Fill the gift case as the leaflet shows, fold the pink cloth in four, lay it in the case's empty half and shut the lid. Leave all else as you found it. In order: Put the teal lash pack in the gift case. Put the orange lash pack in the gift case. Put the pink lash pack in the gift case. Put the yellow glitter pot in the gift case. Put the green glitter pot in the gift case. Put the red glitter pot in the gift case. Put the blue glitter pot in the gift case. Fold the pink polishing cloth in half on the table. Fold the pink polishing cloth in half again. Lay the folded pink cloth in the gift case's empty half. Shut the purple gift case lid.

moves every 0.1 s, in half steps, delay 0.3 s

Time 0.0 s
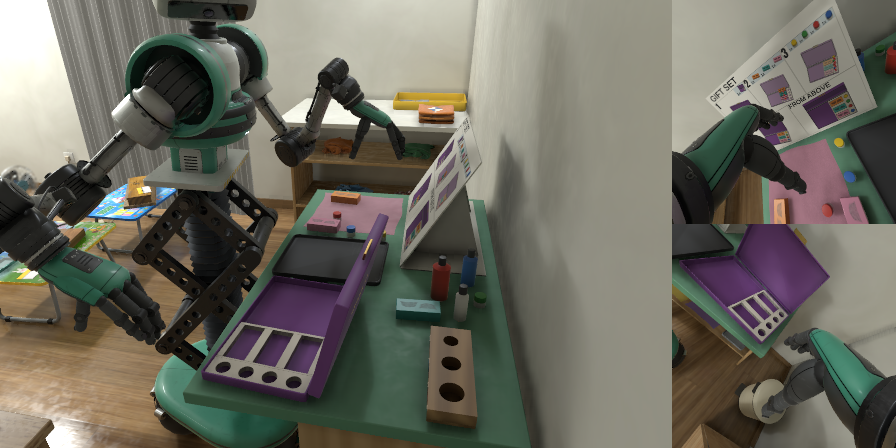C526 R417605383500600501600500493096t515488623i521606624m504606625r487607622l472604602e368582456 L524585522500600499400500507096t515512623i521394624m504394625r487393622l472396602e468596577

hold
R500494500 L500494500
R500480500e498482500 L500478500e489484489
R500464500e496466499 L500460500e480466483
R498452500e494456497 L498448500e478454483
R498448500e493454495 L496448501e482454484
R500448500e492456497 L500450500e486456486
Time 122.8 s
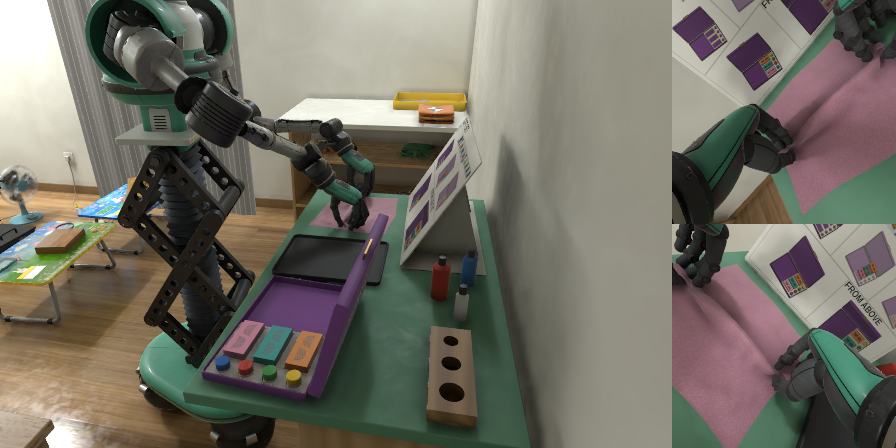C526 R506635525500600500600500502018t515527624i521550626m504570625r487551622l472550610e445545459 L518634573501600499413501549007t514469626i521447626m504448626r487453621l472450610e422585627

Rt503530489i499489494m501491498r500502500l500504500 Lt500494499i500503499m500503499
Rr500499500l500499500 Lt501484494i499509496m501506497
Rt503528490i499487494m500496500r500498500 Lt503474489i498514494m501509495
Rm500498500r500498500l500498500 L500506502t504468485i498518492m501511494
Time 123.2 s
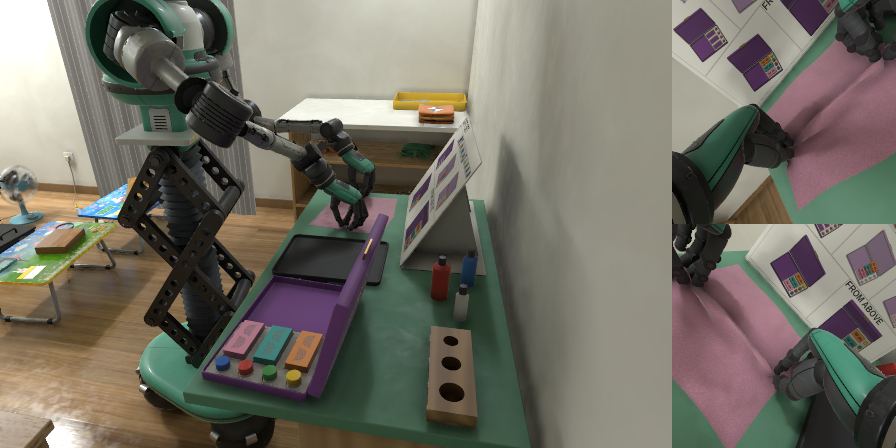C526 R506635525500600500600500502008t515532623i521545624m504564623r487554622l473556610e445545459 L518634572502600499413502549000t515464626i521449626m504450626r487453621l472451610e422585627

Rm500498500r500498500l500498500
Rt504527489i499483492m500497499r500497500l500497500
hold
R502504498m500498500 L498506500
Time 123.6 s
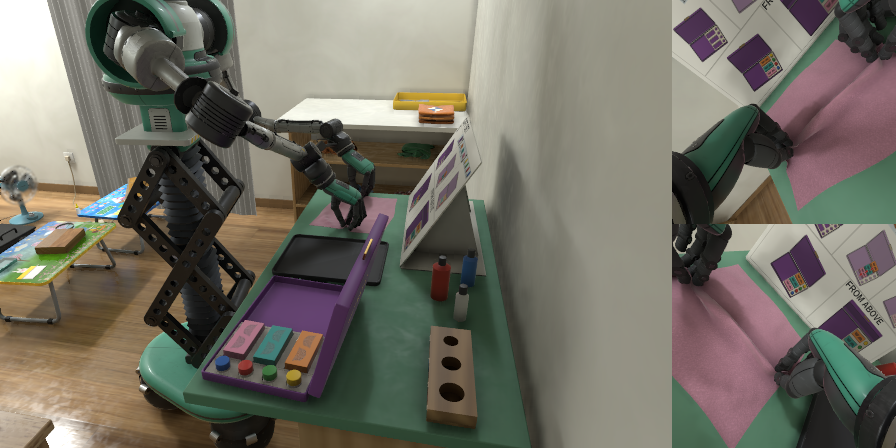C526 R506635525500600500600500502004t514535623i519548625m505560623r487552622l472554610e445545459 L518634572502600499413502549000t514462625i520449626m502451626r487453621l472451610e422585627

Rt503527489r500498500l500499500
Rm500499500l500499500
Rm500498500l500499500
R502502500l500499500
Rr500499500
Rt504526489m500498499l500499500
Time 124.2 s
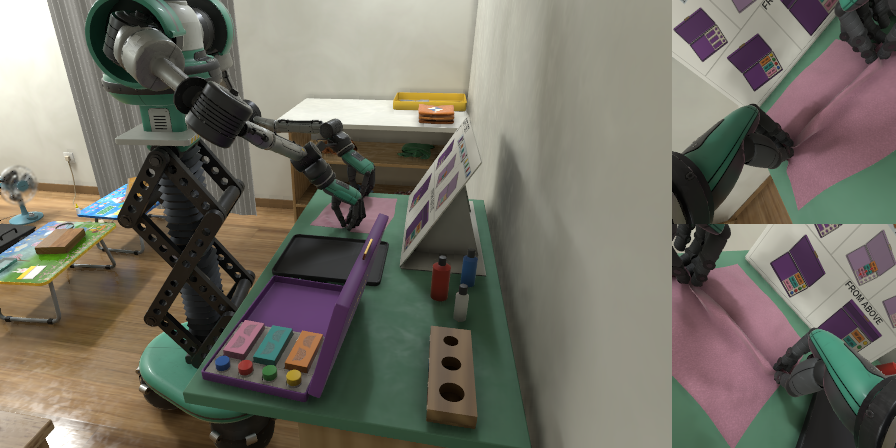C526 R506635525500600500600500502000t514538623i523549625m505557623r487548622l472550610e445545459 L518634572502600499413502549000t515462625i521449626m502452626r487453621l472451610e422585627

R502504498i496483492
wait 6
R500492498 L500494502
R500478498 L498482500
R502466500 L500468500
R500462500 L500462500
R500474500 L500474502
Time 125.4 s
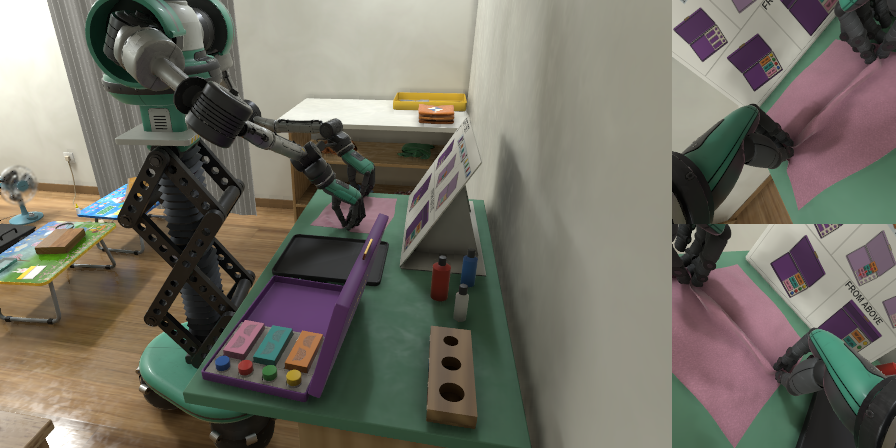C526 R506634525500600500600500502000t513540623i523550625m504557623r487547622l472549610e445544458 L518633573501600499413502549000t515462625i521449626m502453625r487453621l472451610e422585627

hold
hold
hold
hold
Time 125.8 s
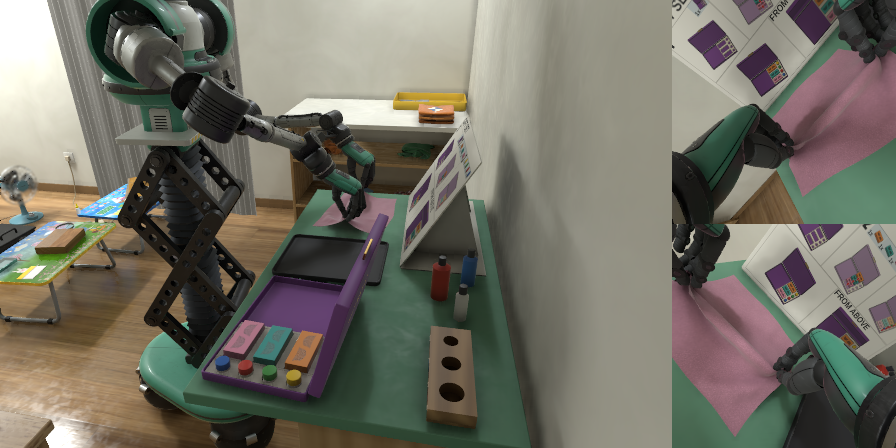C526 R506628525500600500600500502000t513540623i523550625m504558624r487547622l472549610e445542456 L518627573501600499413502549000t515461625i521449626m503454625r487453621l472451610e423585628

hold
R502482498 L504482499
R508464497 L510464497
R525452491e507472493 L525452493
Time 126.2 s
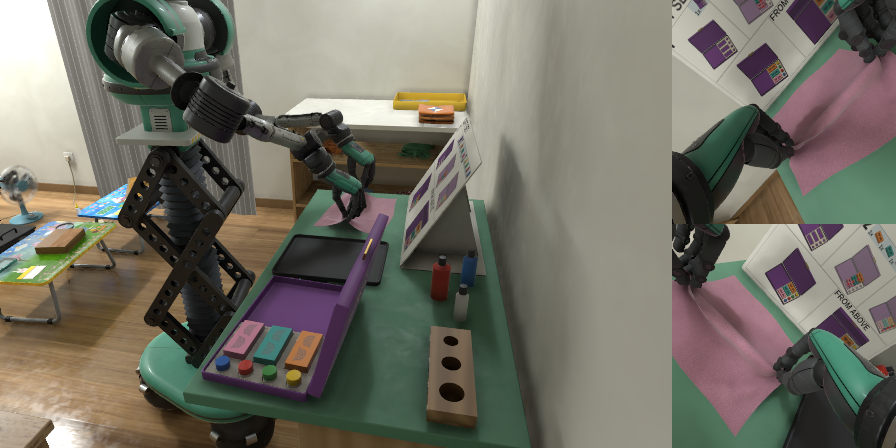C526 R506628525500600500600500502000t513540623i523550625m504558624r487547622l472549610e445542456 L518627573501600499413502549000t515461625i521449626m503454625r487453621l472451610e423585627

R542446487e511466495 L542448489502500502500
R557442483e514464500 L558444487
R567440482500500498500 L569442485e575466481
R573444481 L575446481500498502500e582456488
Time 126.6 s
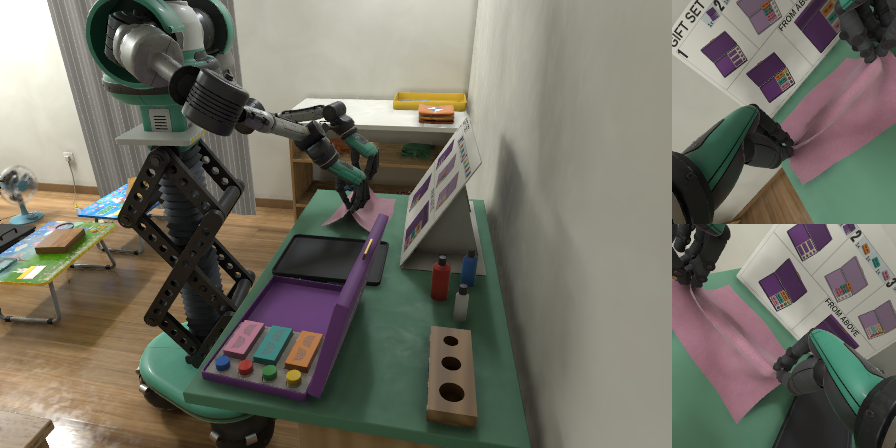C526 R511619524500600500600500502000t513540623i523550625m504558624r487547622l472549610e446537455 L523618571501600499413501549000t515461625i521449626m503454625r487453621l472451610e429583626

R577448480 L577450482e584446489
R581454478 L579458480500500500500e579440484
R573468479 L575470483e570438487
R529506492 L531506494e526474503
